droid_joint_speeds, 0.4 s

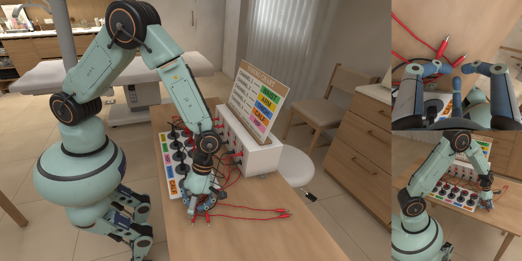R joints 34 36 110 -27 35 169, 304 -326 24, -25 -24 -94, -97 2 25, 21, tips 0 -18 133, 16 9 133, -16 9 132. Torso joints 272. Base. Camera 232 -704 612, 18 80 -57, 97 -24 -2

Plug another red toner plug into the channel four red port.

[0.01, 0.09, -0.05, -0.04, -0.04, 0.05, 0.85, 0.000, 0.000, 0.000, 0.000, 0.000, 0.000, 0.000, 0.000, 0.000, 0.000, 0.000, 0.000, 0.000]
